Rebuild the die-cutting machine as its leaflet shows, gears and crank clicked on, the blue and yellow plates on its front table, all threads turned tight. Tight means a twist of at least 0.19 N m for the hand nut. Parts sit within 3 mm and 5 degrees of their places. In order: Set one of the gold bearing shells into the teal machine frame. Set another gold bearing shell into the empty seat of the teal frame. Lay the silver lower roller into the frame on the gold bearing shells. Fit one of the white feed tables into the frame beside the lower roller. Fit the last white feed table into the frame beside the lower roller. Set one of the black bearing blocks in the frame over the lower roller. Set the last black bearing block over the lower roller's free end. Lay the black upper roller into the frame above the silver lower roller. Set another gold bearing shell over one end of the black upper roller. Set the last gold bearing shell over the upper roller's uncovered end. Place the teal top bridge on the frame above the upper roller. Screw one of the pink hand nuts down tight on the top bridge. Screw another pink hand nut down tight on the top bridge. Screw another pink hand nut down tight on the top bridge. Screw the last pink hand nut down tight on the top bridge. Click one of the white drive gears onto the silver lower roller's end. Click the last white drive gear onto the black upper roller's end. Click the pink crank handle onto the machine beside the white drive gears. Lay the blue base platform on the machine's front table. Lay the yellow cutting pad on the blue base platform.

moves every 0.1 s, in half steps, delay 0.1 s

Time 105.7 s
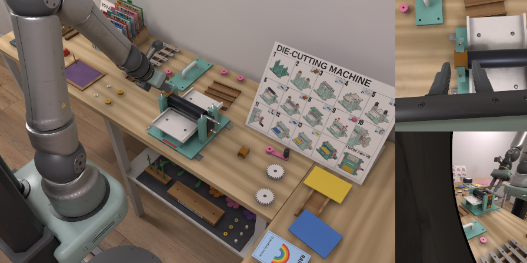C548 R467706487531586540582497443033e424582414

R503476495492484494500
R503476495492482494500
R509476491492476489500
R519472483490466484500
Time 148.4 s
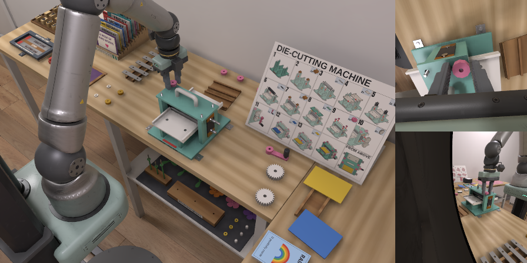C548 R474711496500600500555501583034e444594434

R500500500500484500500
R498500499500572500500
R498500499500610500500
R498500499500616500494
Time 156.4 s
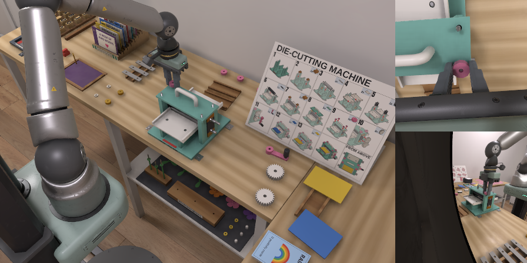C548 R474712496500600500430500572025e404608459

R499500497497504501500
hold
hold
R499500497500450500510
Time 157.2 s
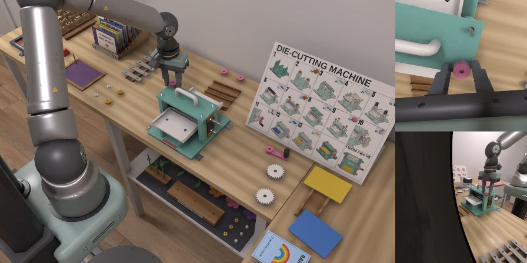C548 R474712496501600500401501515034e411603454

R501500498499386502500
R500500500499386502500
R499500502502388501500
R500500500500388500500
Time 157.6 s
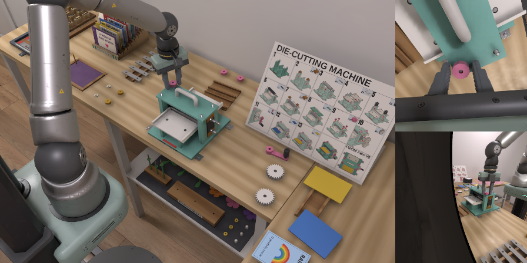C548 R474712496500600500425500434034e419598448

R500500500500386500500
R500500500500386500500
R501500498500388500500
R500500500500388500500e525494485
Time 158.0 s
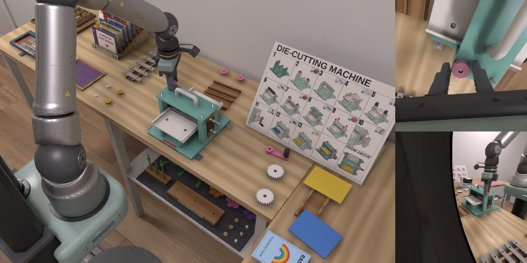C548 R474712496501600500503500400034e426596444

R500500500500386500500
R500500500500386500500
R501500498499388502500
R500500500499388502500
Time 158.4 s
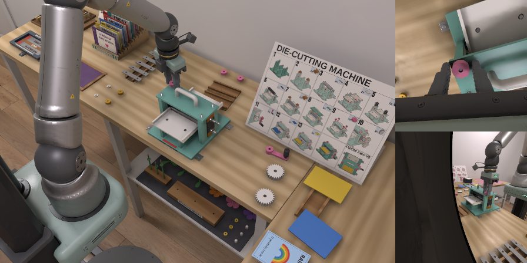C548 R474712496500600500579500438034e432595440

R500500500500386500500
R500500500500386500500
R500500500500388500500
R500500500500388500500
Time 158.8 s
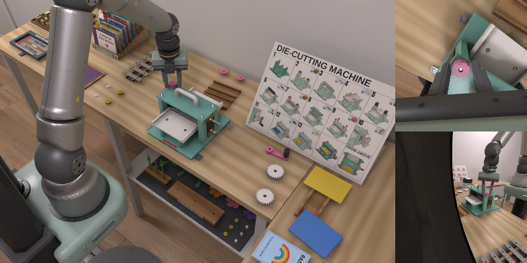C548 R474712496499600500598501520034e439594437

R500500500500386500500
R499500502502386501500e520500490
R499500502502402501483
R500500500500480500500
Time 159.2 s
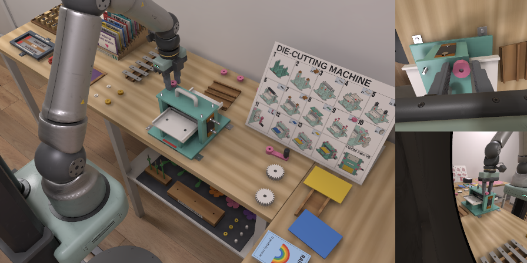C548 R474712496499600500548500587034e443594434

R501502498500562500500
R501502498500596500500
R501502498498602499500
R501502498498604499500
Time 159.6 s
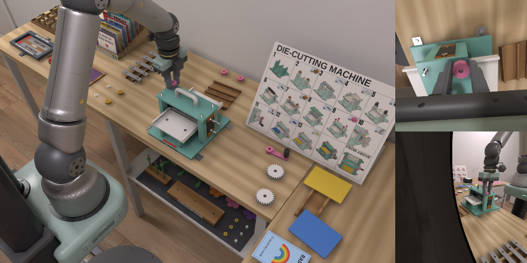C548 R474712496500600500580500560026e440594436

R501502498500604500500
R501500498500604500500
R501500498500604500500
R501500498500602500500
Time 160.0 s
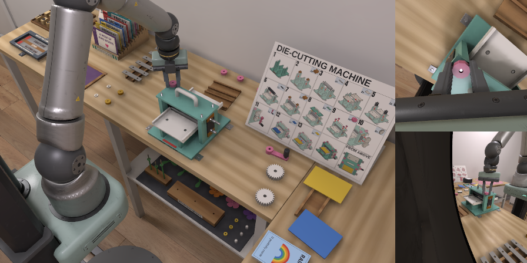C548 R474712496500600501599500484026e435594439

R501500498500602500500
R501500498499602502500
R501500498499596502500e472506518
R501500498500560500500
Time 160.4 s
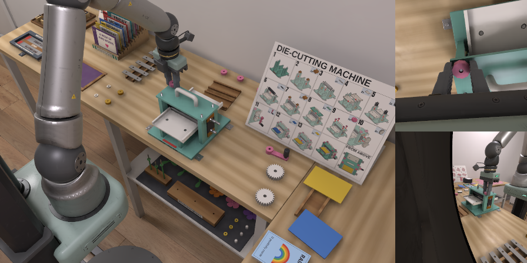C548 R474712496500600500560500420026e429595442

R501500498500520500500
hold
hold
R499500497500544500500
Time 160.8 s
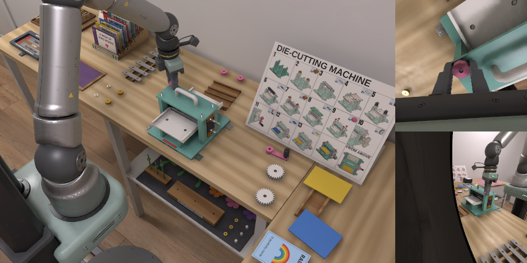C548 R474712496500600500544500410026e428596443

R499500497500590500500
R499500497500606500500
R499500497500606500500
R499500497500606500500
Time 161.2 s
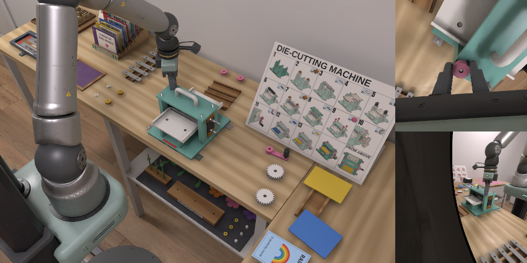C548 R474712496500600500481500402026e423597446

R499500497500608500500
R499500497500608500500
R499500497500606500500
R499500497500606500500e462520524
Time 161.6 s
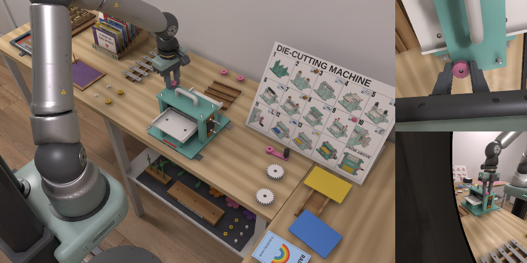C548 R474712496500600500415500447026e416600450

R499500497500608500500
R501500498498608499500
R500500500498608499500
R499500502500608500500
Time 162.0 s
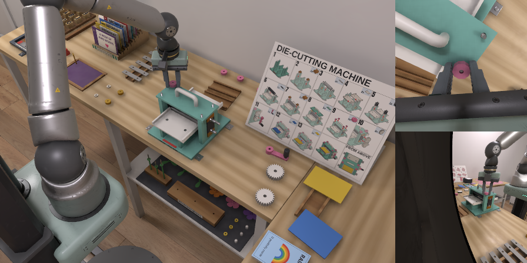C548 R473712496500600499403500526025e408605456

R501500503501600498490
R500500500500482500500
hold
hold
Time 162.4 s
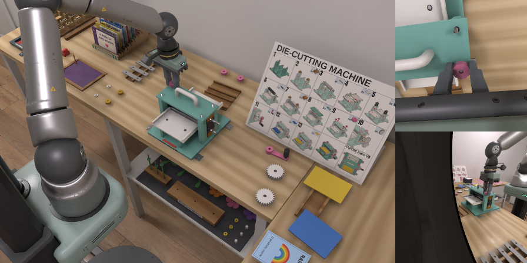C548 R473712496500600499413500549024e407606457

hold
hold
R500500500500462500510
R502498501500428500509
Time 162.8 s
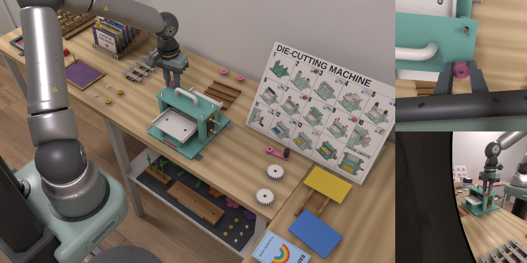C548 R473712496500600499410500544024e408605456

R502498501500416500500
R499498502500422500500
R500498500502454501500
R500500500502484501484
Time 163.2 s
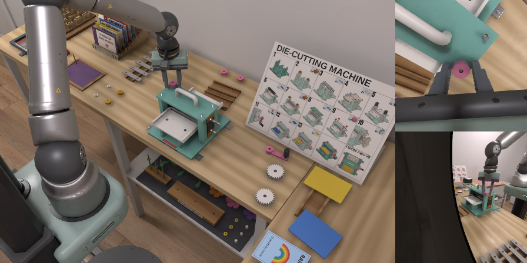C548 R473712496500600499401500488033e413601452

R500500500500498500500
hold
hold
R499500502500504500500
R499500502500524500500
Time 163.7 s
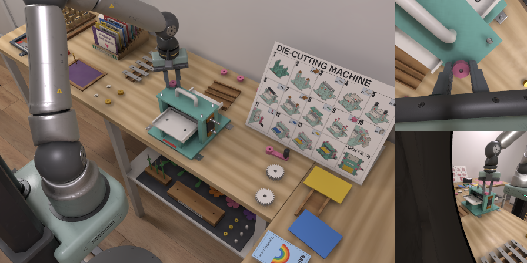C548 R474712496500600500401500485025e414601452

R499500502500546500500
R500500500500556500500
R501500498500556500500
R500500500500556500500
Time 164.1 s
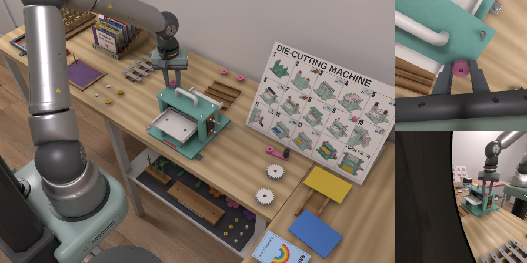C548 R474712496500600500401500517026e410603454

R500500500500556500500e476518518
R500502500498554499500
R500502500498554499490
R502502501500556500500
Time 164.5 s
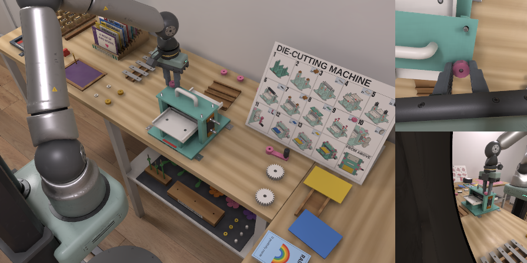C548 R474711496500600500416500555025e406607458

R502502501500552500500
R500502500500534500500
R500502500501516498512
hold
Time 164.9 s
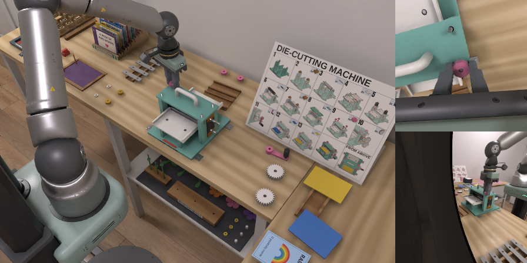C548 R474711496500600500435500576027e404609459

hold
hold
hold
hold
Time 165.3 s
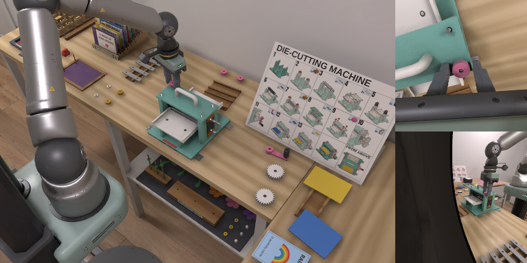C548 R474712496500600500437500577036e404609459

R500500500500452500497
R500500500499406502500
R501498498499392502500
R500498500500392500500
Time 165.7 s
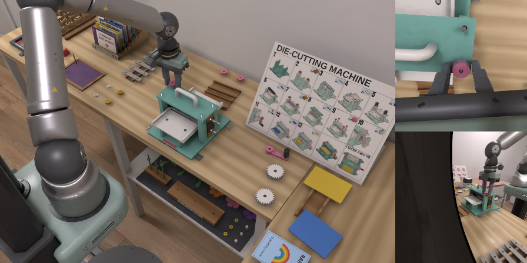C548 R474712496500600499405500531033e409604456

R500498500500392500500
R500500500500400500500
R500500500500438500500
R500500500500478500483
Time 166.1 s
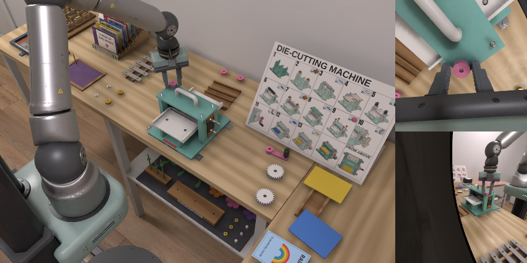C548 R474712496500600499407500465033e415600451

hold
R500500500
hold
R500500500500504500500
R500500500500524500500
R500500500500546500500
